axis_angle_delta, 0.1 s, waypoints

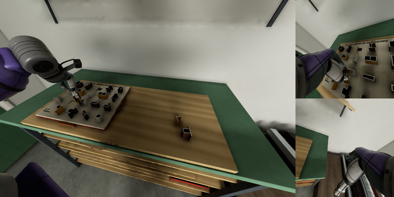R 369 -340 365, 0 0 -100, 97 -26 0, 96, tips 15 -12 123, 21 106 124, 4 106 125, -13 107 122. L 353 493 120, 0 -1 -100, -52 -86 1, 4, tips 16 -32 124, 16 -59 126, 7 -44 66, -11 -42 59. Base. Head 27 40. Camera 183 39 395, 68 35 -64, 45 -89 0

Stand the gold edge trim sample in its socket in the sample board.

right position: 0.0 0.0 0.1
left position: -6.3 10.1 0.1; rotation: 0.00 0.03 1.00 31.3; gripper: 0.0; thumb: 0.0 -0.6 -0.2; index: 0.1 0.6 -0.2; middle: 0.0 0.0 0.0; ring: 0.1 0.1 0.1
base: 0.0 0.0 0.0
head: -0.5 -0.9
